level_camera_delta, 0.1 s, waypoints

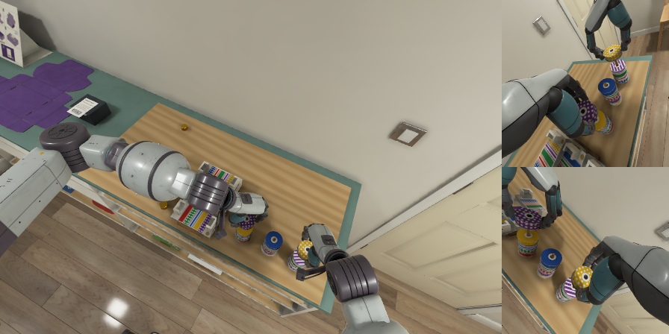R 261 750 212, 1 100 0, 10 0 99, 51, tips 22 22 153, 30 95 155, 6 92 154. L 66 750 304, 0 100 0, -93 0 -37, 52, tips 21 -21 153, 30 -92 154, 5 -94 154. Base. Camera 944, 9 82 57, 99 -10 0

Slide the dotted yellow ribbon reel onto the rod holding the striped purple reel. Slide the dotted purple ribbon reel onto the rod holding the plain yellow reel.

R501501500500500500485t501513499i499489498m500496499 L500502500500499500484t500486499i499508499m501505499 B501500500
